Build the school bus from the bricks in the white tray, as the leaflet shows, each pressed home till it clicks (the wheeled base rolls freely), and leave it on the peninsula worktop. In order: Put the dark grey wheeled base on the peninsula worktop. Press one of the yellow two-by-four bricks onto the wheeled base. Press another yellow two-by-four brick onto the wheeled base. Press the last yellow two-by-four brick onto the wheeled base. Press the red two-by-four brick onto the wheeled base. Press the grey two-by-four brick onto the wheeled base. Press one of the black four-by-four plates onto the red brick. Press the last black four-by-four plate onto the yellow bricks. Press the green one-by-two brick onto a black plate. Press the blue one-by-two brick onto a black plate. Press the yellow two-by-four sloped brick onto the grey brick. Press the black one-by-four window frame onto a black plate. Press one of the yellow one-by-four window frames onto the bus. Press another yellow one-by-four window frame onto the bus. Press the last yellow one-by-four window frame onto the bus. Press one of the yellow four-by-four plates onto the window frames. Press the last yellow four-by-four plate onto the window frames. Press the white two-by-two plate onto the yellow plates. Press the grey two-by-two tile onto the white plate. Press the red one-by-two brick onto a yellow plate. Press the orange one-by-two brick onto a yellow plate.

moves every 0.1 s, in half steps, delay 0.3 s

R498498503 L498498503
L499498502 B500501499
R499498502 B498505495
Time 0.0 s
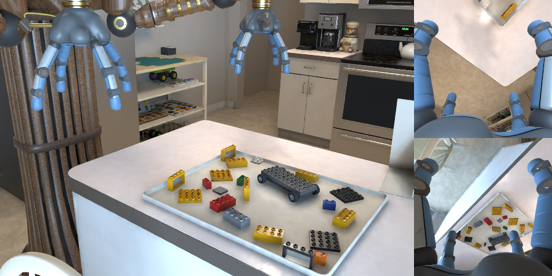C520 R432551461500600500567500574195t500390679i609500679m500609679r391500679e331496486 L541554581500600500433500425195t500610679i610500679m500390679r390500679e514499681

B496511491
B494517486
B493522482
B492527477
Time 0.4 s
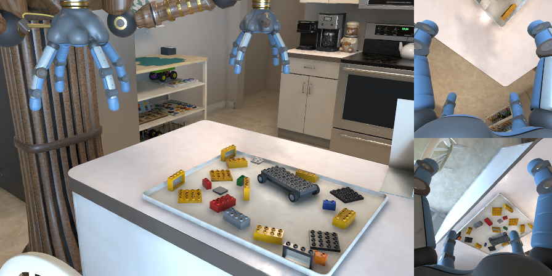C520 R431551461500600500567500574195t500390679i609500679m500609679r391500679e330496487 L541554580500600500433500426195t500610679i610500679m500390679r390500679e515499681

B490531473
B488536469
B487540465
B487545461
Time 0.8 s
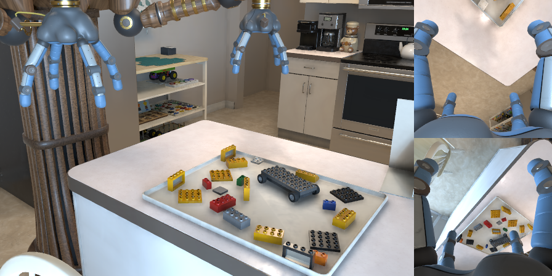C520 R423551467500600500572500569195t500390679i609500679m500609679r391500679e325496497 L541554579500600500428500430195t500610679i610500679m500390679r390500679e520499681

B485549458
B484553454
L501500506 B483556451
B483559449
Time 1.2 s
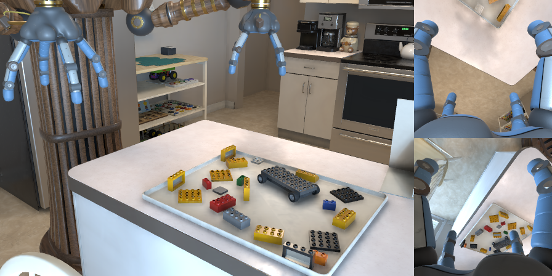C520 R410551477500600500579500561195t500390679i609500679m500609679r391500679e317496517 L539554575500600500421500439195t500610679i610500679m500390679r390500679e530499679

B482562447
B481565445
B481566443
B481568442
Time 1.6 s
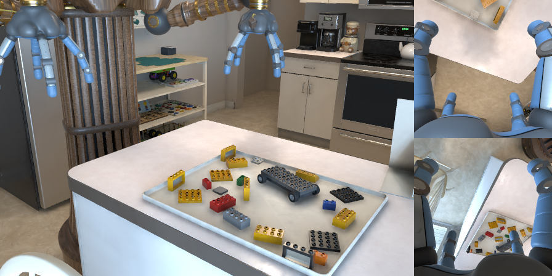C520 R395551494500600500588500548195t500390679i609500679m500609679r391500679e309496546 L538554571500600500413500452195t500610679i610500679m500390679r390500679e544499675

B480569441
B480570440
B480570439
B480570440
